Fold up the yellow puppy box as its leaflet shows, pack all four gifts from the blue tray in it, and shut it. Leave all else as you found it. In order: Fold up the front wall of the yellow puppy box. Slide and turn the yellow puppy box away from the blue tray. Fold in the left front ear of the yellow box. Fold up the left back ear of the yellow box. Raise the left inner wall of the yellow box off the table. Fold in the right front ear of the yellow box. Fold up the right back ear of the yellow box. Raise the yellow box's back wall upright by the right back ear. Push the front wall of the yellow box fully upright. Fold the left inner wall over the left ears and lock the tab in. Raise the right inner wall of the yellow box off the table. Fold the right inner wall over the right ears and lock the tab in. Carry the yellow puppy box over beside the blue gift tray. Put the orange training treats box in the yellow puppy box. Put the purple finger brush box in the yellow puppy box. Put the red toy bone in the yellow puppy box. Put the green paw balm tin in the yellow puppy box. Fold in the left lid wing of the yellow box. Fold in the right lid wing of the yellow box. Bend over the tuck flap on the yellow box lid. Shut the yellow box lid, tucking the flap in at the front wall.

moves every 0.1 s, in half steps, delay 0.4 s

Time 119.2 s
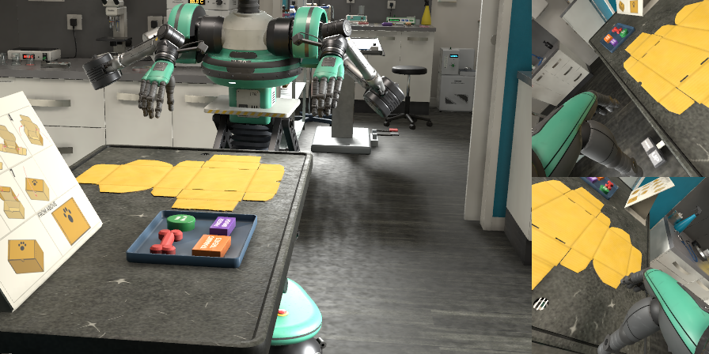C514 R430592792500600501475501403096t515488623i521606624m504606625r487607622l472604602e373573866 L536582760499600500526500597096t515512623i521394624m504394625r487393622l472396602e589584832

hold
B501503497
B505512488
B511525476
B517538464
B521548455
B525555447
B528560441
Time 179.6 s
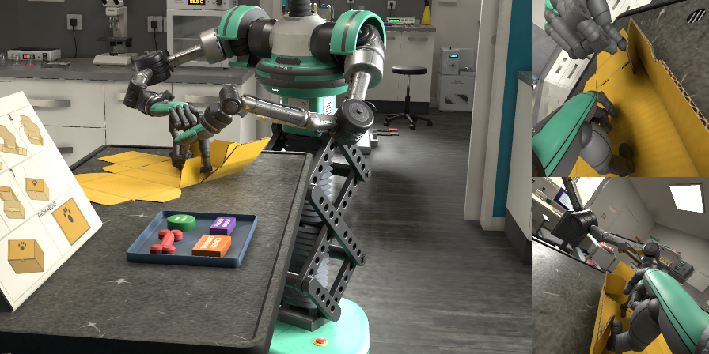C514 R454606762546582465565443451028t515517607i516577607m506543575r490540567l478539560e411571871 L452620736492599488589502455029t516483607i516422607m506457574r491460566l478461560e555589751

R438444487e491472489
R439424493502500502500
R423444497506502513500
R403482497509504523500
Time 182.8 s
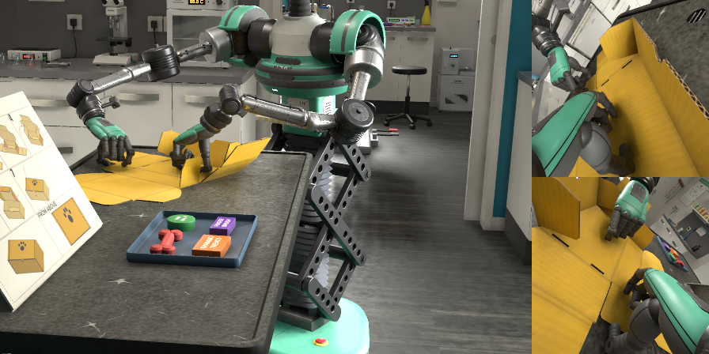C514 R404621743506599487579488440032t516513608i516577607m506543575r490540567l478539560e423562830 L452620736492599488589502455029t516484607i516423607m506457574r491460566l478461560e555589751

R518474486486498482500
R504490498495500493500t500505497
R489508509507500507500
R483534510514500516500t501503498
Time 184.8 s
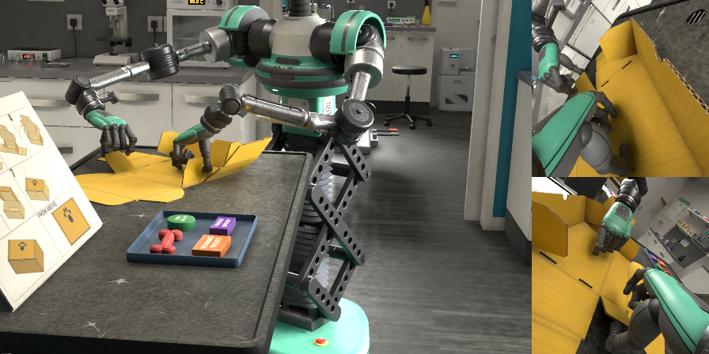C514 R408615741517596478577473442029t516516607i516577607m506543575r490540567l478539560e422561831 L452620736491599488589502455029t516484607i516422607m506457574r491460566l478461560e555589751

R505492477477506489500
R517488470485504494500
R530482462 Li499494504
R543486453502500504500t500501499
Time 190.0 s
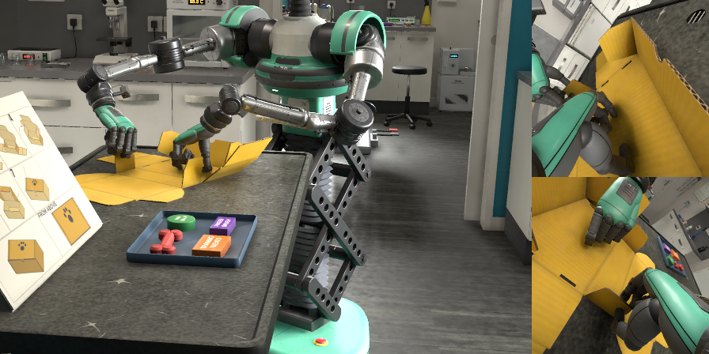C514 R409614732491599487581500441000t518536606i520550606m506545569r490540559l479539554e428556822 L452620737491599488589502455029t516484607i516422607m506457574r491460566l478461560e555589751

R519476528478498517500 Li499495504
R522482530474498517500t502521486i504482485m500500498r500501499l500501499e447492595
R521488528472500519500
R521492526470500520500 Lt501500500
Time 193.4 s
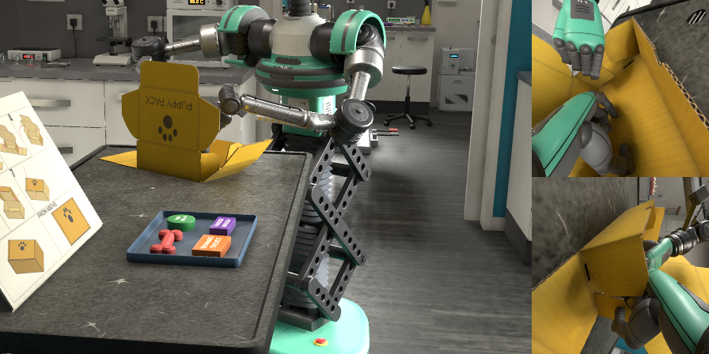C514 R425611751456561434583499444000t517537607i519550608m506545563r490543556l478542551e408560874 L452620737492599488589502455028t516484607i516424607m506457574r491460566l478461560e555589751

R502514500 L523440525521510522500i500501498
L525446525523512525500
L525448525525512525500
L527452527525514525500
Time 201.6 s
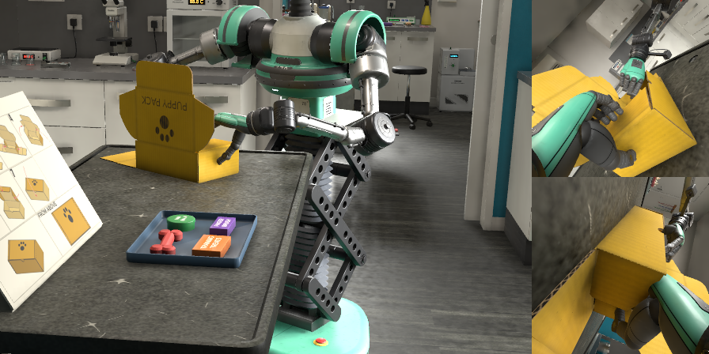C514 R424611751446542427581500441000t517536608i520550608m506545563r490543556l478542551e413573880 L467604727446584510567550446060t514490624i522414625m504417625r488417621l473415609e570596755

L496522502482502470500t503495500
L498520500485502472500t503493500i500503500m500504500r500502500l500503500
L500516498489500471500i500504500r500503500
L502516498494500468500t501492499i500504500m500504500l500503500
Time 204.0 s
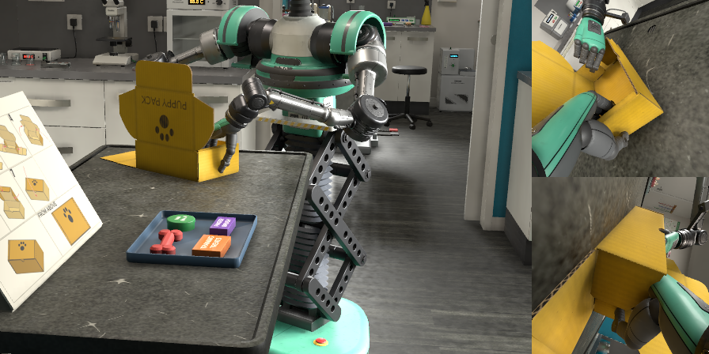C514 R425611751447542426581500441000t517536608i520550608m506545563r490543556l478542551e413573881 L471614725490599490578501438005t515461622i521441623m504440624r488439622l472436609e565587747

Lt503479491
L492498499493502509500t501490497i500504499m500503499r500501500l501500500
L489498495480502518500t500500499i500500499m499500499r500499501l500499500
L489496491469502526500t500499499
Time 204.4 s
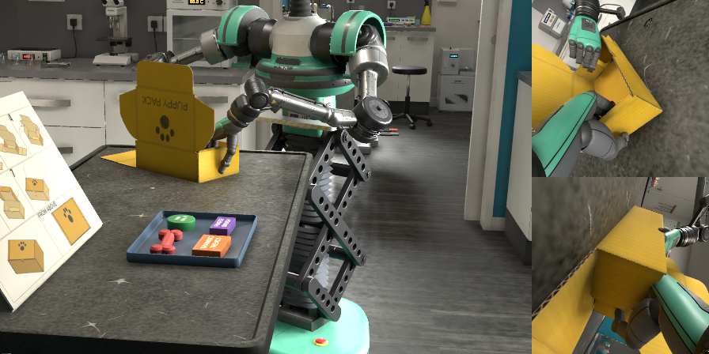C514 R425611751447542427581500441000t517536608i520550608m506545563r490543556l478542551e413573880 L471614725490598486578499438004t515461622i521442623m504441624r488440622l472439609e566587747

L489494489465502528500t500498499
L488494487467502528500
L488496487467502528500t500502501i500495502m501498501l501499500
L490494487467500528500t500497500i500497501m501499501r500502499l501501500
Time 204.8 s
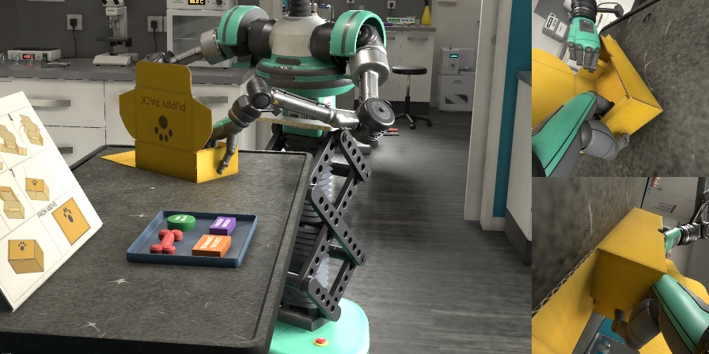C514 R424611751446542427581500441000t517536608i519550608m506545563r490543556l478542551e413573881 L469614724480595475578500437007t515464623i521442623m504441624r488440622l472439609e570589748

L490492487467500526500t501491498i500502500m500501500
L491490489467500526500t501489497m500503499
L491488489467502526500t500492498m500504499l500501500
L493492491476500521500t498497499i500501500m500502500l499500500
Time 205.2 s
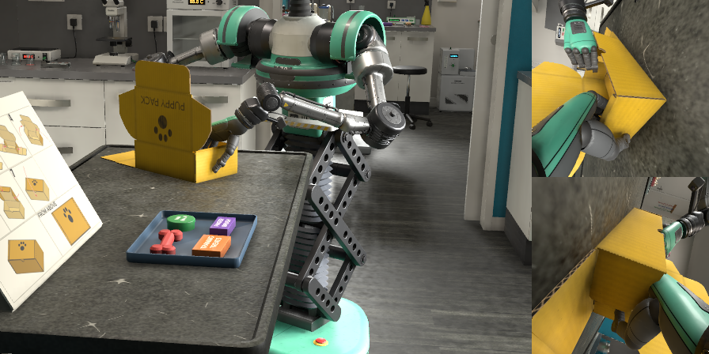C514 R424611751446542427581500441000t517536608i519550608m506545563r490543556l478542551e413574881 L467612721463581455577500437012t515465623i521438624m504439625r488440622l473439609e577592752

Lt497500500i500499501r500502499l500501500
L497498494t497501500i500498501m500501500r500501500
Lm500502499
L500500496500500500500t499492498i500503499m500503499r500502500
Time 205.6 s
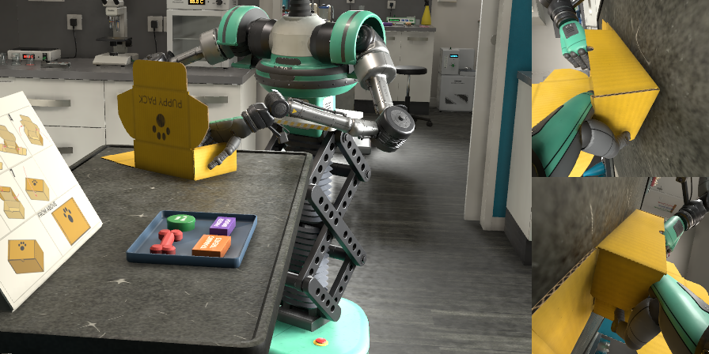C514 R424611751446541427581500441000t517536608i519550608m506545563r490543556l478542551e413574881 L465610719451564441577500436006t517462623i521441624m504440625r488440622l473440609e582594755

Lt501483494i500508497m500506498r500503499l500501500
Lt502478491i500511496m500507497r500504499
Li500508497r501505498
L498504500i499509497m501508496l500501500
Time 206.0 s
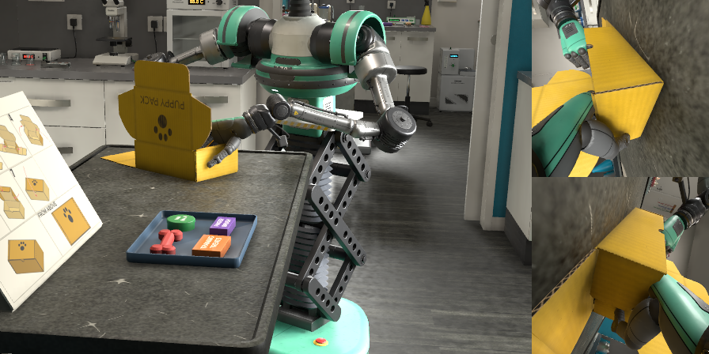C514 R424611751446542426581500441000t517536608i519550608m506545563r490543556l478542551e413574881 L465609718450561439577500437009t515463623i521439625m504440625r488441622l473441609e584595756

L498506500
L498512500t502480491i499508497r500504499
L498516500r500503499l500501500
L498522500
L498528500
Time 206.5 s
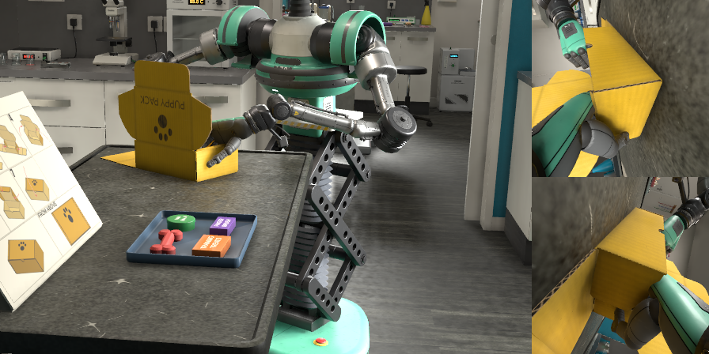C514 R424611751447542426581500441000t517536608i519550608m506545563r490543556l478542551e413574881 L465609718450561439577500437004t515461623i521442624m504442624r488441622l473442609e584595756

L498530500
Li500508497m500506498l500501500
hold
hold
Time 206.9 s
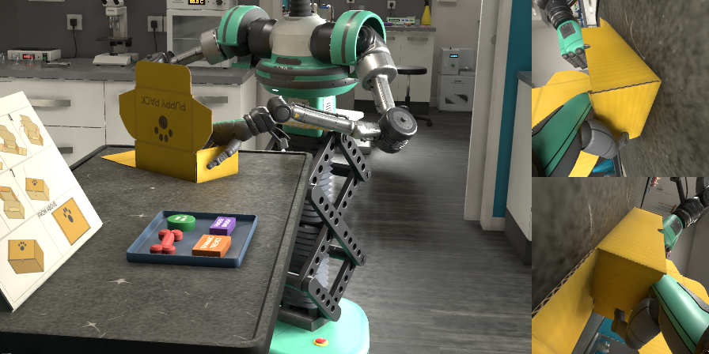C514 R424611751446542427581500441000t517536608i519549608m506545563r490543556l478542551e413574880 L465610718449561439577500437004t514461623i520442624m504442624r488442622l473442609e584595756

L498528498
Lt503486495i500505498m500504499r500502499
Lt501495499i500502500m500501500r500501500
Lt500501500i500499500m500499500r500499500l500499500
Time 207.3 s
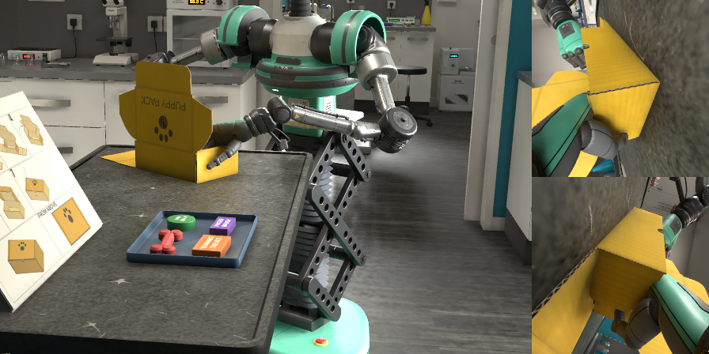C514 R424611751446542427581500441000t517536608i519549608m506545563r490543556l478542551e413574880 L465611718450561439578501437004t513461623i520443624m504442624r488442621l472443609e584596756

Lt501501500i500499500m500499500r500498500l500498500
Lt501501500i500498500m500498500r500497500l500497500
Lt501501500i500497500m500497500r500497500l500497500
hold
Lt501500499
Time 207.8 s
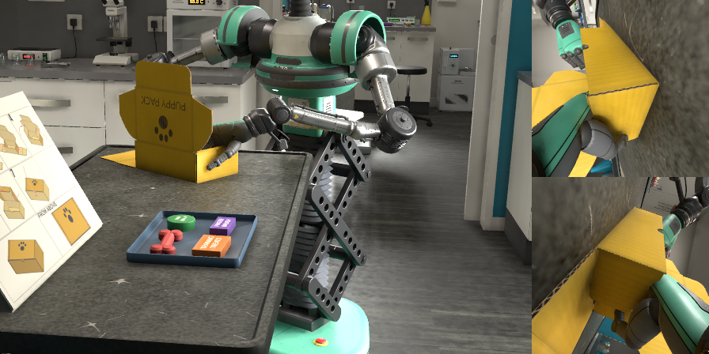C514 R424611751446542427581500441000t517536608i519549608m506545563r490543556l478542551e413574880 L465612719450562440578501437009t511465623i520441624m504441625r487441621l472442609e584596756

Lt501500499i500501500r500499500l500499500
L500522496t501500499i500502500
L500524496
L500526496
L500528496
hold
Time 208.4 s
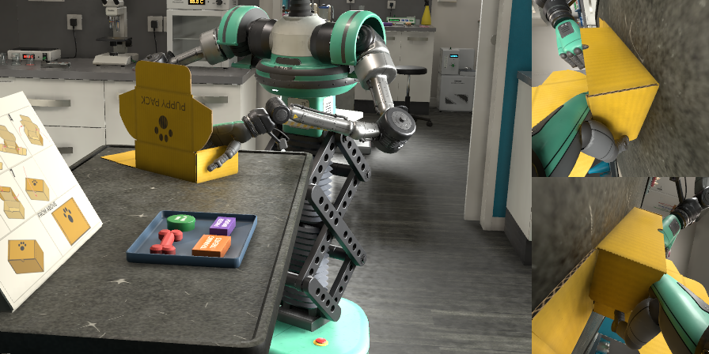C514 R424611751446541426581500441000t517536608i519549608m506545563r490543556l478542551e413574880 L465612719451563440578501437012t513467622i520440624m504438625r487437621l471438609e583595756

L502526496496502502500t501503501i500497500m500497500r500496500l501496500
L502512498502502498500t502506502i500495501m500496500l500492500
L504498502507500491500t502506502i500494501m500496501r500496500l501493500
L502494504511500489500t501506501i501494501m500495501r500496500l501494500
L501494508513500488500t501503500m500497500r500498500l501498500
L501500510514500486500t500505500i501494500m500495500r500496500l500496500
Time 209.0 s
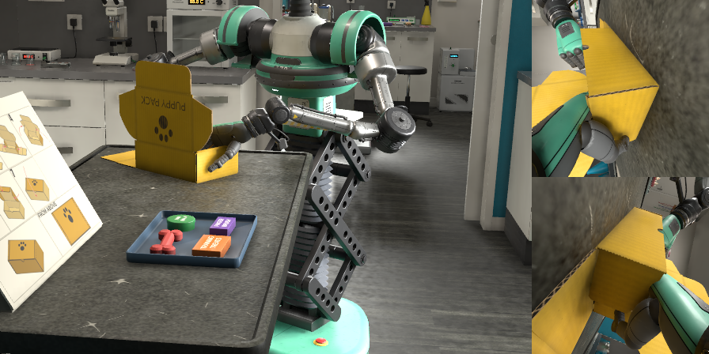C514 R424611751446541426581500441000t517536608i519549608m506545563r490543556l478542551e413574880 L465612719452566442577501437018t514469623i520438624m504436625r487434621l472434610e583595755

L499502512516500486500t500502500i500497500m500498500r500498500l500498500
L499502510516498484500t500505500i500493500m500495500r500495500l500495500
L499500508516498484500t500503500i500496500m500497500r500497500l500497500
L499500510516500484500t500506500i500493500m500494500r500494500l500495500
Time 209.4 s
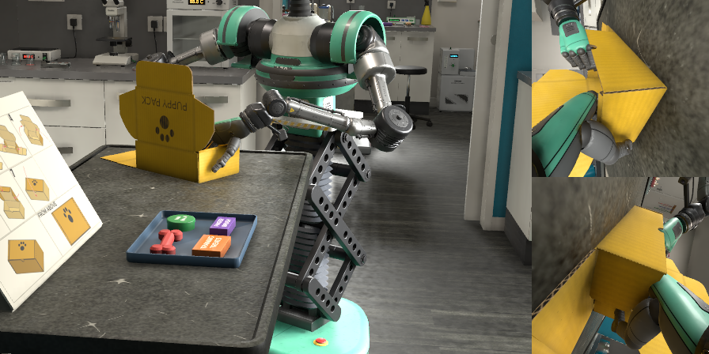C514 R425611751447541426581500441000t517536608i519549608m506545563r490543556l478542551e413574880 L466612721458575448577499437030t515475624i521430625m504431625r487430622l473428610e580593753

L499502510518500484500t500503500i500497500m500498500r500497500l500497500
L501504510518500484500t500506500i500495500m500495500r500495500l500495500
L501502510516498484500t500503500i500497500m500497500r500497500
L499502510516498484500t501506500i500495499m500495500r500495500l500495500
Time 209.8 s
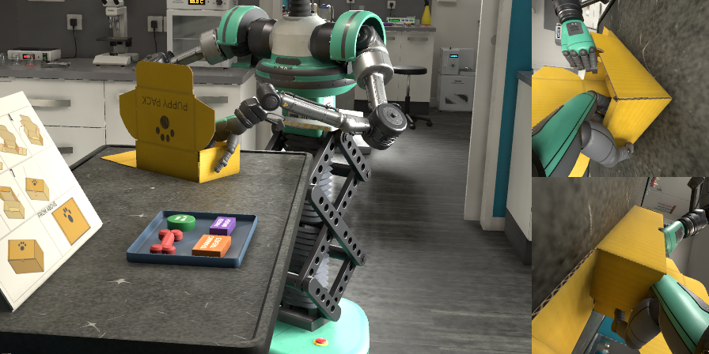C514 R425611751447541426581500441000t517536608i519549608m506545563r490543556l478542551e413574880 L466612723467584457578498437041t515480624i521422625m504426625r487425622l472423610e575592751

L499502510516498484500t501503500i500499500r500497500l500497500
L499502508518500484500t500505500i500498500m500494500r500495500l500495500
L499502510516500484500t500503500i500501500m501496500r500498500l500498500
L499502510516500484500t500505500i500497500m501495500r500495500l500496499
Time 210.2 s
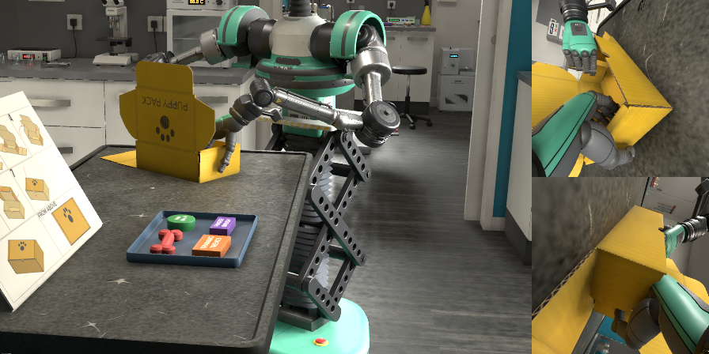C514 R425611751447541426581500441000t517536608i519549608m506545563r490543556l478542551e413574880 L467613726477592467578497437052t515485624i521417625m504420625r487420622l472418610e570590749

L497502510516498484500t500503500i500499500m500499500r500498500l500498500
L499502508518498484500t500505500i500495500m500496500r500495500l501497500
L499502508516500486500t500504500l501498500
L499502506511500491500l500498499
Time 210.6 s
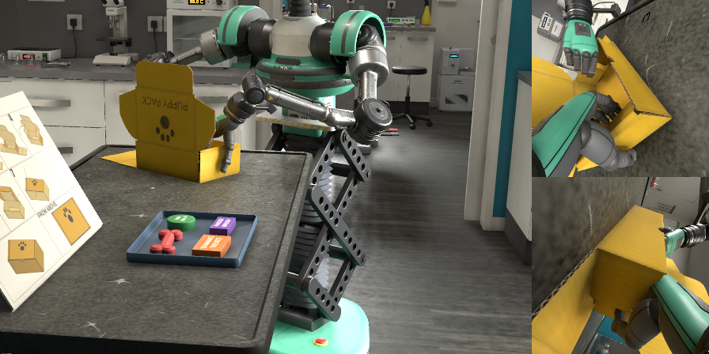C514 R425611751447541426581500441000t517536608i519549608m506545563r490543556l478542551e413574880 L467613728488597478577495437060t515490624i521416625m504414625r487415622l472413609e565588748

Lt500502500
hold
Ll501500500
Ll500499500
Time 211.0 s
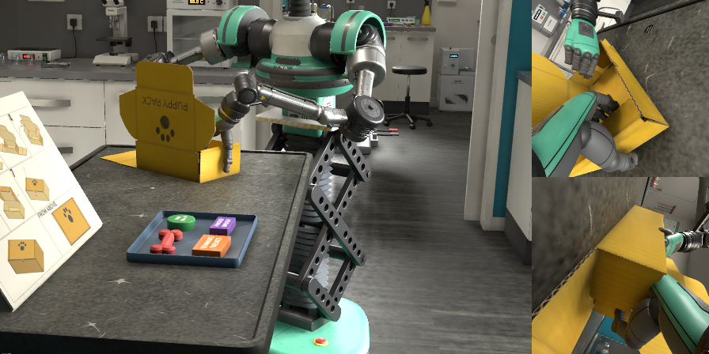C514 R425611751447541426581500441000t517536608i519549608m506545563r490543556l478542551e413574880 L468614730497599488577495437070t515496624i521411625m504411625r487411622l473410609e560586747

L496498500500500504500t501502500i500497500m500497500r500497500l500498499
L494490499503498512500
L494484497508498519500i500498500m500498500
L493480495511498525500
L495482493513498527500t500496500i500503500m500501500r500502500l499498499
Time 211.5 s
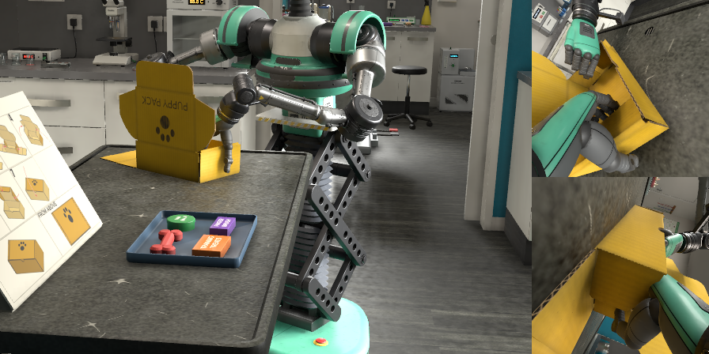C514 R425611751447541426581500441000t517536608i519549608m506545563r490543556l478542551e413574880 L468614730497599489577495437072t515497624i521411625m504411625r487410622l472408608e560586747

L497480488514498531500t500490501i500505501m500502500
L501486488511500527500t499496500i500504500m500504500r500504500l499500500
L501494492506500517500t500489500i500505500m500503500r500506500l500502500
L500500496t500480499i499509500m500504500
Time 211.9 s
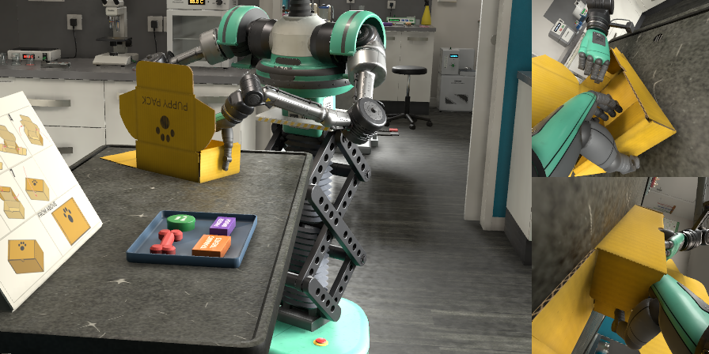C514 R425611751447541426581500441000t517536608i519549608m506545563r490543556l478542551e413574881 L466610730481598496577512438075t516498624i521409625m504408625r487408622l473410609e563589749

L498502496t501468495i499515499m500507499
L498502498498500500500t501472496i500511499m500505499l499497499
Lt500503500i501496500m500502500r500502500l499498499
L495504505498500500500t500504501i501497501m500503501r500504500l499498499
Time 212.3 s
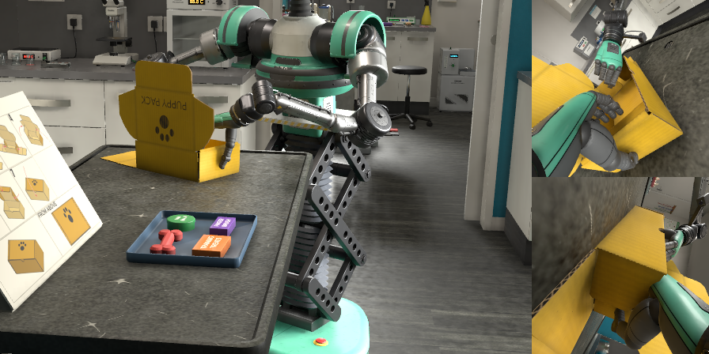C514 R424611751447541426581500441000t517536608i519549608m506545563r490543556l478542551e413574881 L466608728468595500575525439062t516491625i521417626m504412625r487414622l474416611e566591750

L494504503t500504500i500495500l500504499
L498506498496500496500i500502500m500504500r500504500l499497498
L500508498493500491500t500487498i500506499m500501499r500506500l499502498
L500512498490500485500t501473496i499514498m500504499l499503499
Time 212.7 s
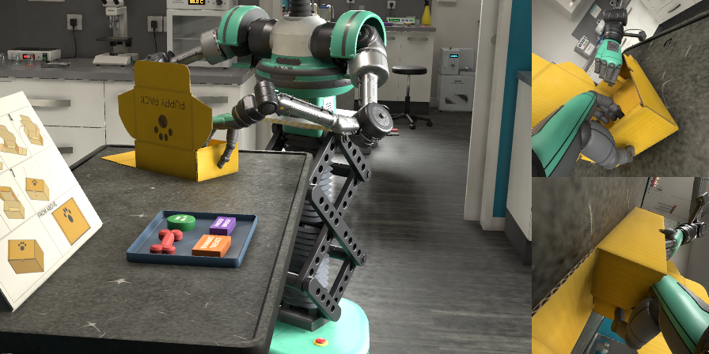C514 R424611751446541426581500441000t517536608i519550608m506545563r490543556l478542551e413574881 L466608728468595499575525439052t515486624i521421625m504417625r487416622l474417611e567591750

L498514498487500479500t503462490i499520496m500508498
L496514500489500475500t503465490
L493514505491502473500t504465488i500515496m500510498r500503500l500504500
L491512509494502470500t505468488i500511497m500509499r500509500l500509500
